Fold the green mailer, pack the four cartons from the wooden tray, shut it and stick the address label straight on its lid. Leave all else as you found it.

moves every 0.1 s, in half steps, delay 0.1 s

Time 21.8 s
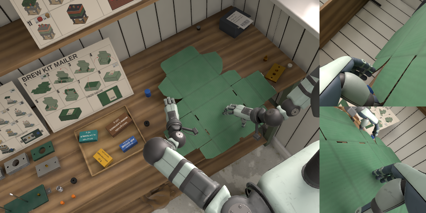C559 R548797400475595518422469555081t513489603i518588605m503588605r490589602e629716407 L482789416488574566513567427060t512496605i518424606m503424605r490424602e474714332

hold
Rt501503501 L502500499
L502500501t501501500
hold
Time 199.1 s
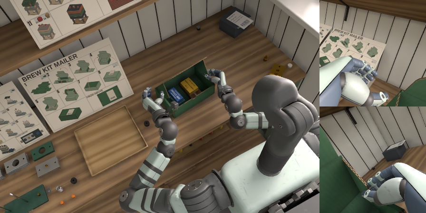C559 R519770444416514552552499585002t513531605i518546606m503545606r490545602e603787392 L466747411520530593595517475037t512485605i518436606m503436605r489435602e443769309

L503500497e457424501
L499500496e467434498
L503502497500500500500e480444501
L503500497e483448505
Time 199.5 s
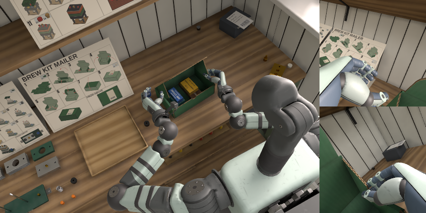C559 R519770444416514552552499585002t513531605i518546606m503545606r490545602e603787392 L467748411520530593595517474037t512485605i518436606m503436605r489435602e436755308

Le486450504
L503500497e488450503
L503500497500500500500e491452504
L501500498e493452504
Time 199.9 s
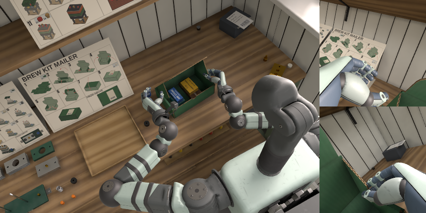C559 R519770444416514552552499585002t513531605i518546606m503545606r490545602e603787392 L467747411520530593595517474037t512485605i518436606m503436605r489435602e433744309

Le495454503
Le497454505
Le500454506
L503500497499500498500e499454504
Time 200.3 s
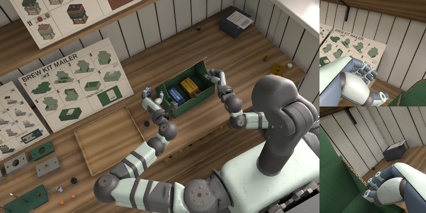C559 R519770444416514552552499585002t513531605i518546606m503545606r490545602e603787392 L467747411520530593595517474037t512485605i518436606m503436605r489435602e432733309

Le503454503
L503502497500500500500e504454509
L501502498e507456511
Le506454509
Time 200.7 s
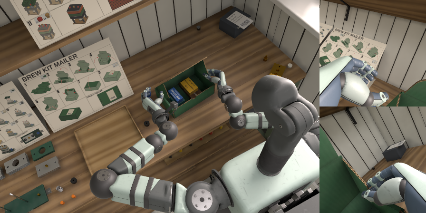C559 R519770444416514552552499585002t513531605i518546606m503545606r490545602e603787392 L467748411520530593595517474037t512485605i518436606m503436605r489435602e432722310

L501500498e509452510
L502496499500502500500t500501500i500499500m500499500e510470506
L500482506497508505500t500503500i500498500m500498500r500498500e498500484
L490470511492514510500e494506470
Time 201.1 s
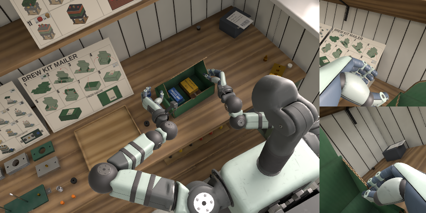C559 R519770444416514552552499585002t513531605i518546606m503545606r490545602e603787392 L467747412522531593594517472038t512486605i518436606m503435605r489435602e434713312

L484464510488518511500t500501500i500499500m501500500r500500501
L486454516487522514500t500503500i500497500m500497500r500497500
L487444520486526516500t500501500i500499500m500499500r500499500
L485440522484528519500t500504500i500496500m500496500r500496500
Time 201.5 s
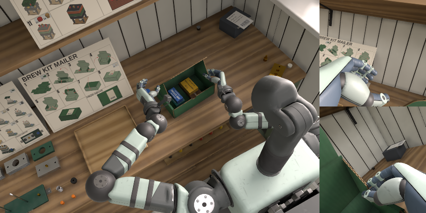C559 R519770444416514552552499585002t513531605i518546606m503545606r490545602e603787392 L464738415531541586587523457043t512488605i518433606m503433606r489432602e433711306

L485440522484528519500t501501500i500499500m500499500r500499500
L487442522486528518500t501504500i500496500m500496500r500496500
L496446524486528518500t500501500i500499500m500499500r500499500
L518462530484530517500t500504500i500495500m500496500r500496500
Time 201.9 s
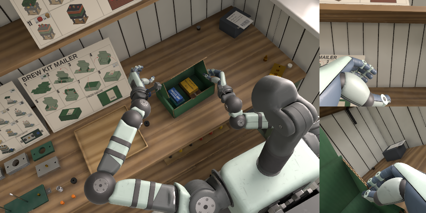C559 R519770444416514552552499585002t513531605i518546606m503545606r490545602e603787392 L461726420542555572572529437048t513491605i518430606m503430605r489429602e435705303

L543476536484530517500t500502500i500498500m500499500r500499500
L561488542486528518500t500505500i500495500m500495500r500496500
L569496544486528518500t500502500i500499500m500498500r500498500
L571498543486528518500t500505500i500496500m500495500r500495500
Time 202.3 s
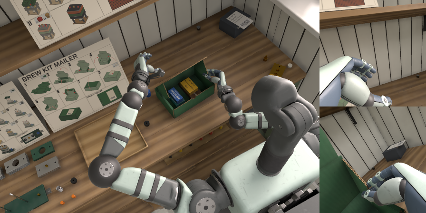C559 R519770444416514552552499585002t513531605i518546606m503545606r490545602e603787392 L471722428548569555552528419056t513495605i518426606m503427606r489426602e439697312

L571498543486528518500t500502500i500498500m500498500r500498500e540476572
L571498543486528518500t500505500i500495500m500495500r500496500
L571500543486526518500t500502500i500498500m500498500
L571498543486526518500t500504500i500496500m500496500r500496500
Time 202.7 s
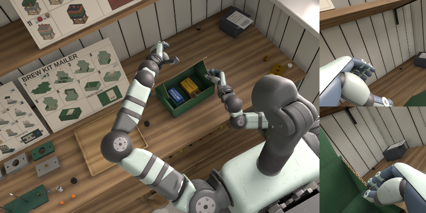C559 R519770444416514552552499585002t512531605i518546606m503545606r490545602e603787392 L487723438547581536529524407064t513499605i518422606m503423606r489423602e448691327

L571498543486528518500
L571504543488526516500t500503500i500497500m500497500r500497500
L571512541489522513500
L568534540494512508500
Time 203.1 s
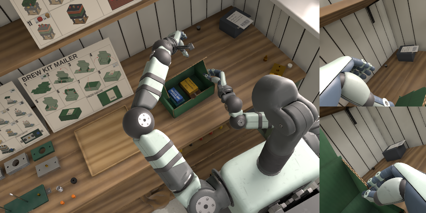C559 R519770444416514552552499585002t512531605i518546606m503545606r490545602e603787392 L502724447542589517507516402070t512502605i518419606m503419606r489419602e464686343

L562552538499504502500
L535538522
L509512504
hold
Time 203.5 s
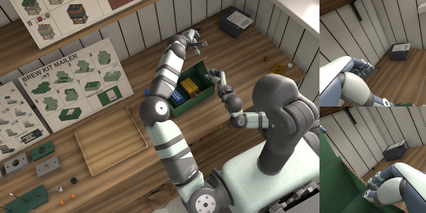C559 R519770445415514552552500585002t513531605i518546606m503545606r490545602e603787392 L513732454540591514503514401071t512503605i518419606m503419606r489418602e474690353

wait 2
Rt499508497i499492497
Rt500514495i499489496m501495498 L501500496
Rt501520492i499486494m501493497r500499500 L504508484
Ri499486494 L509514473
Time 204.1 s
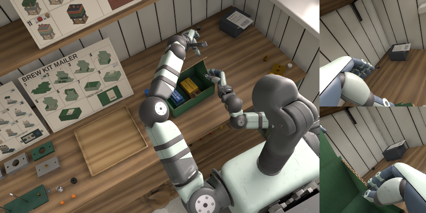C559 R519770445416514552552499585001t512532605i517546606m503545606r490545602e603787392 L513732454540590514503514401071t512503605i518419606m503419606r489418602e474690353

Rm500492496 L510518468502498501500
Rr500499499 L510520468
L511526472502498499500e480510493
L510530475502496499500e478514495
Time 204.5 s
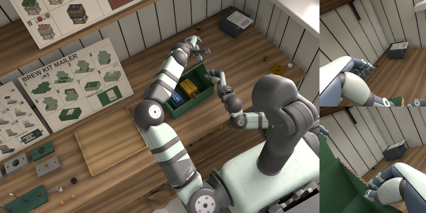C559 R519771444416514552552499585000t511533604i515545605m503545606r490544601e603787392 L515736448540590516504515401070t513501605i518419606m503419606r489418602e470689350

L507534478502496501500t499503499
L505538480
L500542484499496504500t497504499
L495542487498496507500
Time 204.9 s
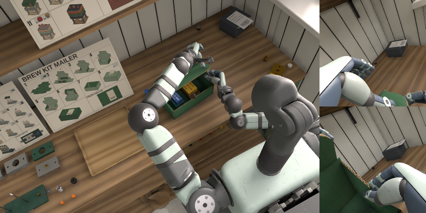C559 R519771444416515552552499585000t510533604i515544605m503545606r490543601e603787392 L517742444539590518506517402069t515500605i518419606m503419606r489418602e466691348

L491542490498496507500t495506499
L490542492496496507500t494505499
Rt505519492m501493496 L487542497496496509500t493505499
L486538502496496509500t495500500m500501500r501501500
